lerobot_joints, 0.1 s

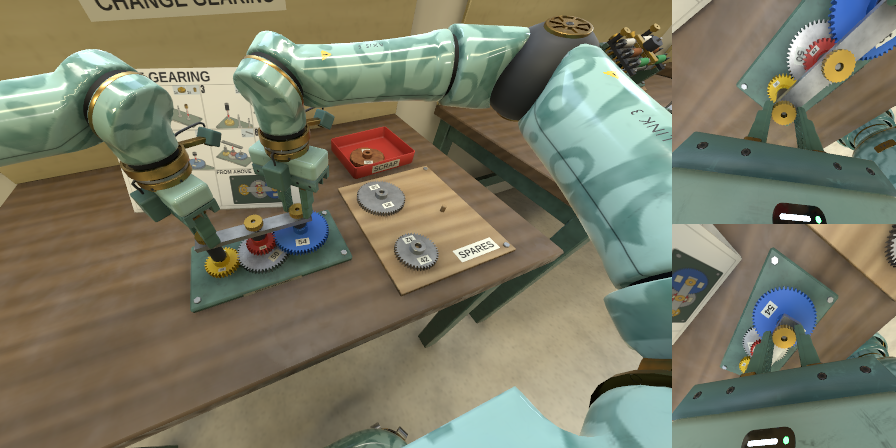R joints 120 22 -98 96 -111 105 84, 533 -70 105, 0 0 -100, -71 -71 0, 30. L joints 120 26 -98 98 -111 104 -19, 529 91 102, 0 0 -100, -84 -54 0, 31. Torso joints 176. Base. Camera 217 -27 414, 62 -23 -75, -35 -94 0
{"right_j1.pos": 119.7, "right_j2.pos": 22.4, "right_j3.pos": -97.6, "right_j4.pos": 95.5, "right_j5.pos": -111.3, "right_j6.pos": 104.6, "right_j7.pos": 83.9, "right_grip.pos": 28, "left_j1.pos": 119.6, "left_j2.pos": 26.2, "left_j3.pos": -98.0, "left_j4.pos": 98.5, "left_j5.pos": -111.5, "left_j6.pos": 104.4, "left_j7.pos": -19.2, "left_grip.pos": 28, "t1.pos": 175.9, "forward.pos": 0.0, "left.pos": 0.0, "turn_left.pos": 0.0}

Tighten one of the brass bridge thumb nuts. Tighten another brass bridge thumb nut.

{"right_j1.pos": 117.3, "right_j2.pos": 22.6, "right_j3.pos": -94.7, "right_j4.pos": 95.6, "right_j5.pos": -114.1, "right_j6.pos": 107.5, "right_j7.pos": 114.5, "right_grip.pos": 23, "left_j1.pos": 121.8, "left_j2.pos": 26.0, "left_j3.pos": -100.5, "left_j4.pos": 98.8, "left_j5.pos": -108.8, "left_j6.pos": 101.4, "left_j7.pos": -49.4, "left_grip.pos": 23, "t1.pos": 176.0, "forward.pos": 0.0, "left.pos": 0.1, "turn_left.pos": 0.0}
